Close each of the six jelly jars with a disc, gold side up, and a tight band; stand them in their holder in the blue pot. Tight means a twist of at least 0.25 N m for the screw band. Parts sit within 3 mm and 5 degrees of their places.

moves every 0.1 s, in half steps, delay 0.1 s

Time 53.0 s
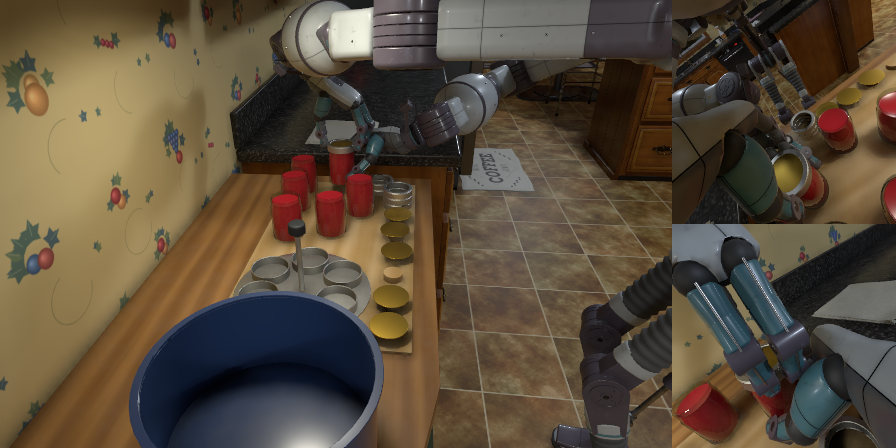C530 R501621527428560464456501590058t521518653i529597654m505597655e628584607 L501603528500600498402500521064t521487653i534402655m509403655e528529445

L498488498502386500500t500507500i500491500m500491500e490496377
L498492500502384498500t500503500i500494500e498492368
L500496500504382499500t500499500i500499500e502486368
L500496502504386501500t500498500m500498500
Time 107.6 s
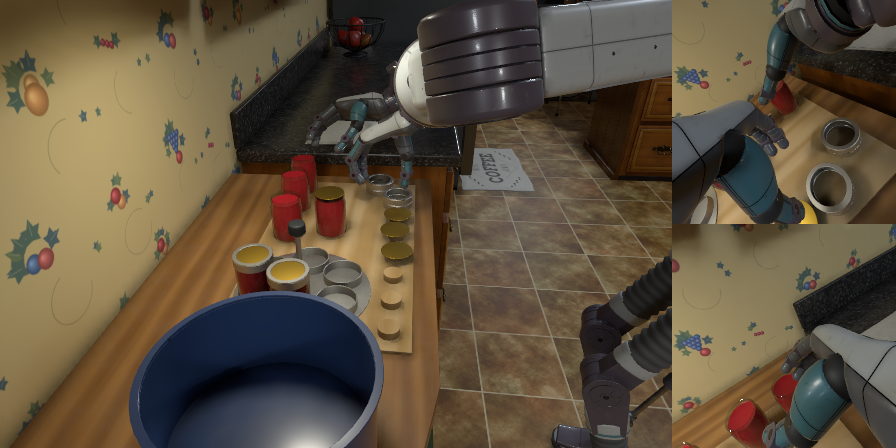C530 R491601525439559447435500576078t521509653i530607654m506607654e625570613 L525615499499600501592501461076t521490653i534393655m509394655e535528378

L529518521
L511508506500498500500
hold
hold
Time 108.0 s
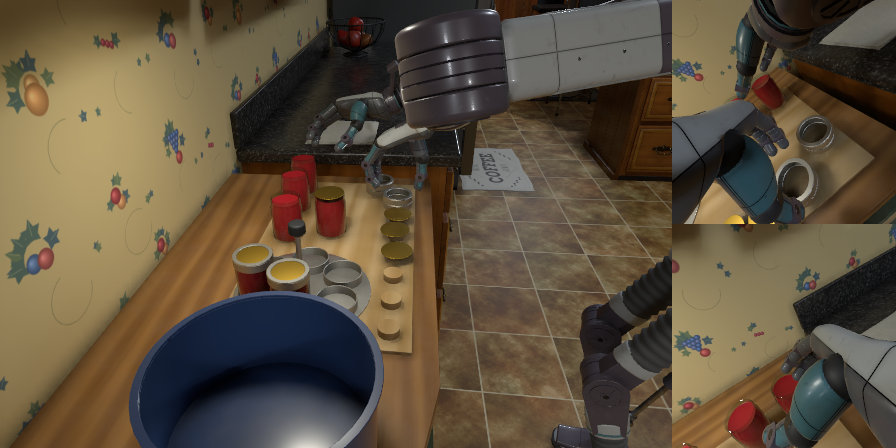C530 R492601525439559447434500576078t521509653i530607654m506607654e625570613 L532620505500600500594500466076t521490653i534393655m509394655e532532387

L500520500t500497500i500501500m500502500
L500538498t500494500i500504500m500505500
L500542498
L500528498t500495500i500504500m500505500e499510504
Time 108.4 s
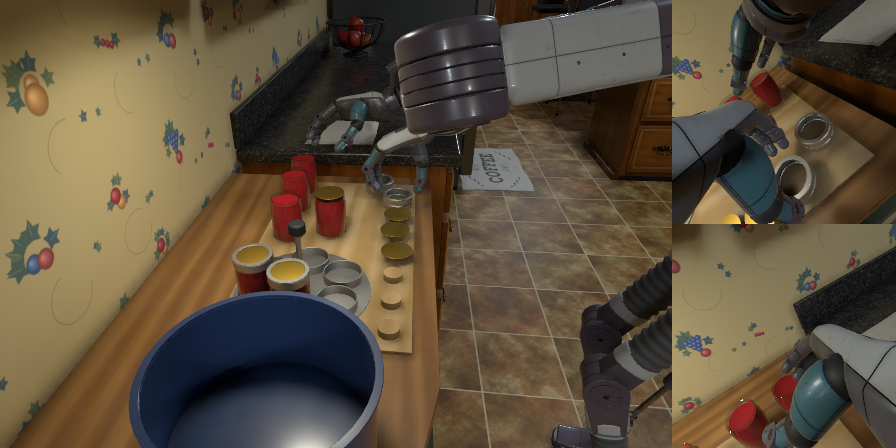C530 R492601525439559447435500576078t521509653i530607654m506607654e625570613 L533623505500600500594500466072t521488653i534395655m509396655e532534388

L500514500500502500500t500496500i500505500m500506500
L500504500500504500500i500505500m500506500
L500500500500504500500t500501500i500505500m500501500
Lt500497500i500501500m500502499
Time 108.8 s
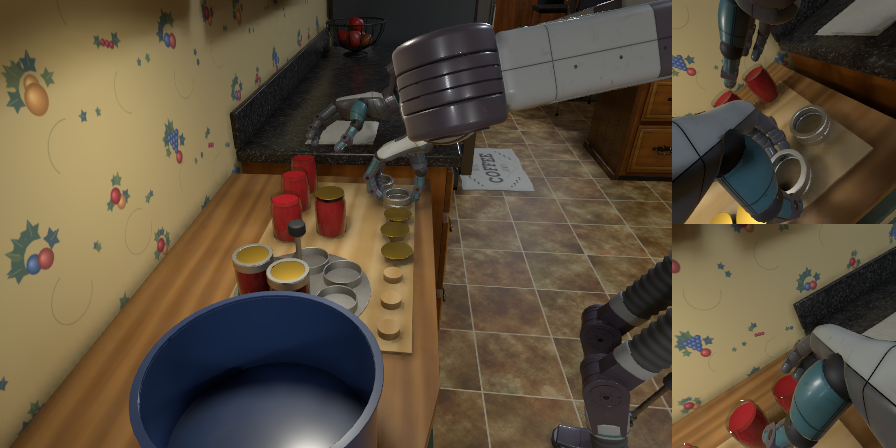C530 R492601525439559447434500576078t521509653i530607654m506607654e625570613 L532627505500600500594500465062t521484653i534400655m509402655e531535388

Lt501488499i500503499m500505498
Lt501481498i499506499m500508498
L500496500t501481497i499508499m500509498
L496470497t501480497i499510499m500511498
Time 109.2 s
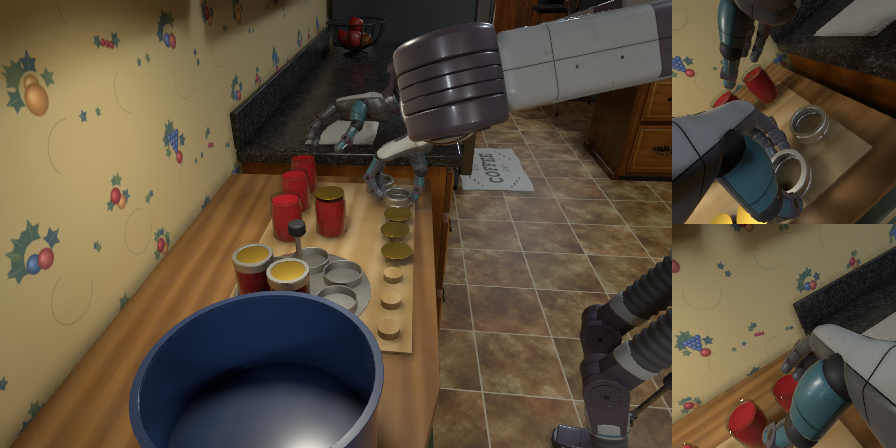C530 R492601525439559447434500576078t521509653i530607654m506607654e625570613 L532627505500600500593500464060t522482653i534401654m509403654e532535388

L489440492
L469414477e513448458
L450408461e522440441
L435406451e530442430
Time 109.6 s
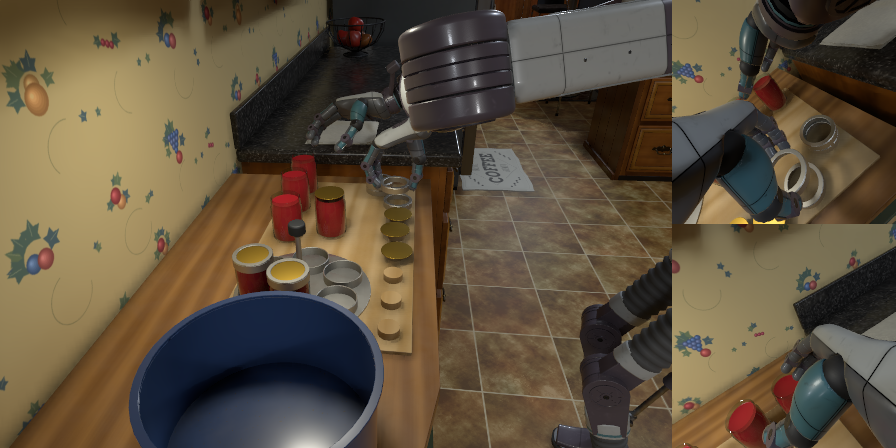C530 R492601525439559447434500576078t521509653i530607654m506607654e625570613 L530617503500600500593500464059t522482653i534401654m509403654e533530383

R501500494 L428410445e535450427
R508502475 L421422440e538462427
R518504450 L414436435e540472430
R527508423e474522471 L408456430e539484436
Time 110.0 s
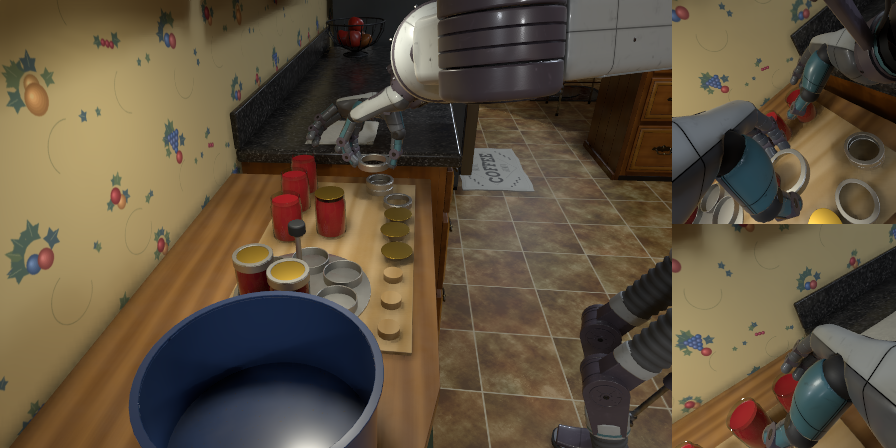C530 R492601523439559447434500575078t521509653i530607654m506607654e625570612 L515599492500600500593500464059t522482653i534401654m509403654e539520368

R534520406e468534462 L408476430e534496445
R535528398e467542452 L421490440e527502458
R535538402e472548447 L439494455e519502471
R534552408e477552445 L467498476e511500486
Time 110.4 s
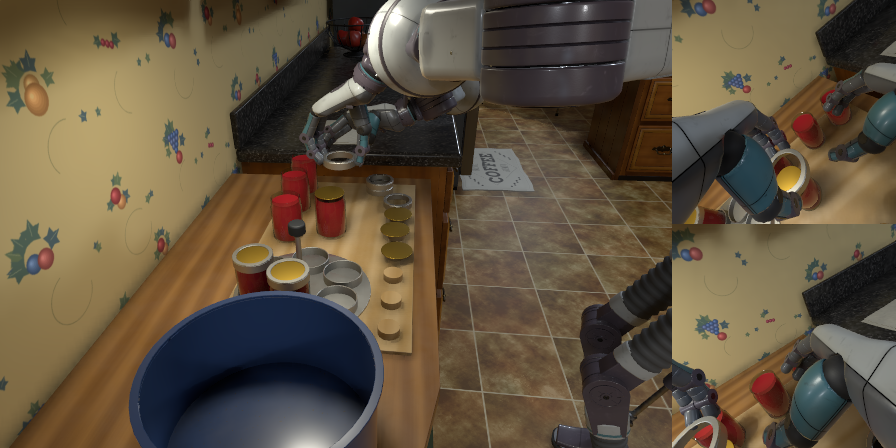C530 R498604506439559447434500576078t521509653i530607654m506607654e619576605 L497593479500600500593500464059t522482653i534401654m509403654e546518357

R532560418e483552446 L489502492
R523550435e487542455
R516536454e493530468
R510520475
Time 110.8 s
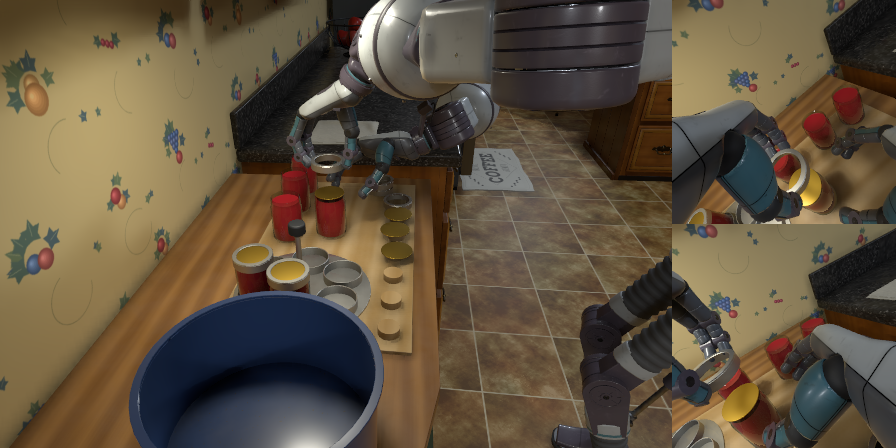C530 R504615489439559447434500576078t521509653i530607654m506607654e615586595 L493592476500600500593500464059t522482653i534401654m509403654e547518355

R504506490
hold
hold
hold
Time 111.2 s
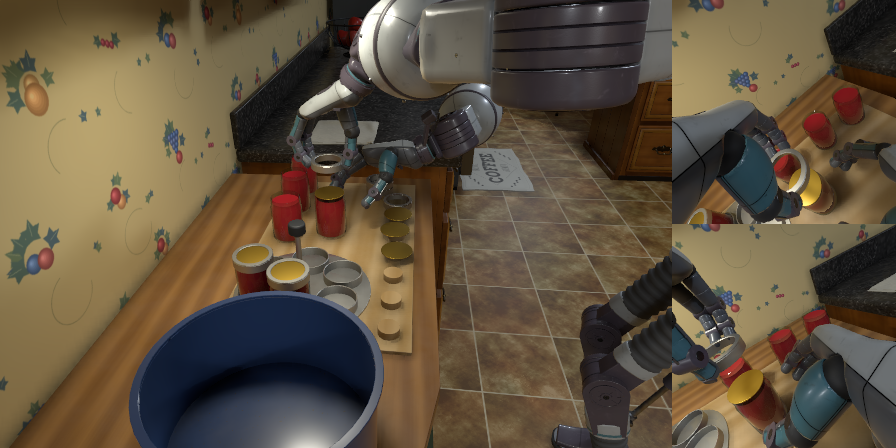C530 R505617486439559447435500576078t521509653i530607654m506607654e614589592 L493593476500600500593500464059t522482653i534401654m509403654e547518355

hold
hold
R500502502
hold
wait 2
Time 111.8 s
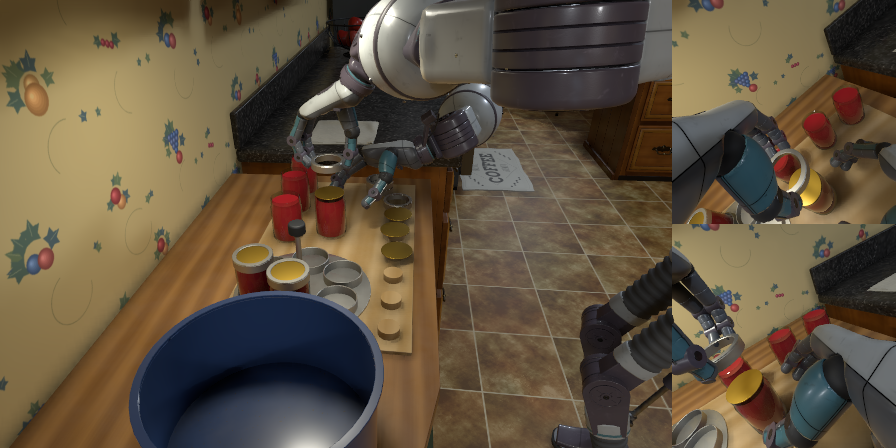C530 R505617486439559447434500576078t521509653i530607654m506607654e615589592 L493593476500600500593500464059t522482653i534401654m509403654e547518355

R484516485t500504500i500496500m500496500 L500500498500486500500
R468534470t500505500i500494500m500495500e480514464 L502500498500468500500
R458546461t500505500m500495500e473518453 L502502498500450500500
R458542463t500505500i500495500m500495500e473516453 L500502500500434500500
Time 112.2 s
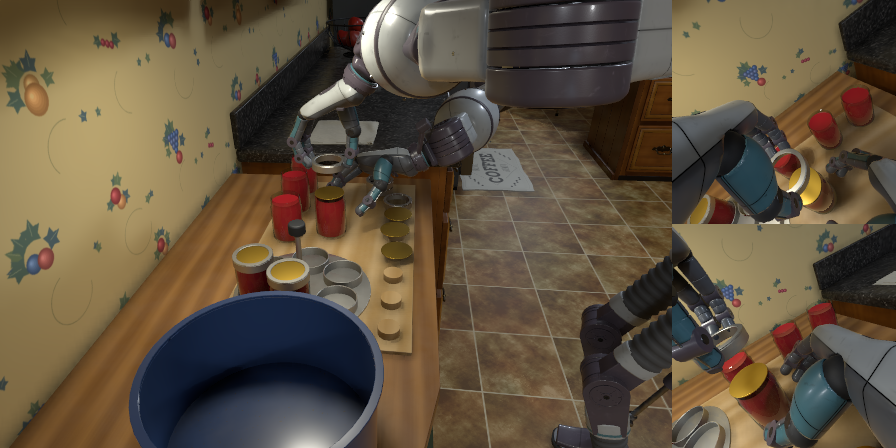C530 R501622482439559447434500575070t521513653i530602654m506603654e613590589 L493592476500600500598500478059t522482653i534401654m509403654e546518357

R465534468t500504500i500495500m500495500 L500502500498420500500
R473524477t500504500i499500500m500495500 L502498502498412500500e454494583
Rt500504500m500495500 L504498503498410500500
R497504495t500499500i500499500m500499500 L504498503498410500500e458498592
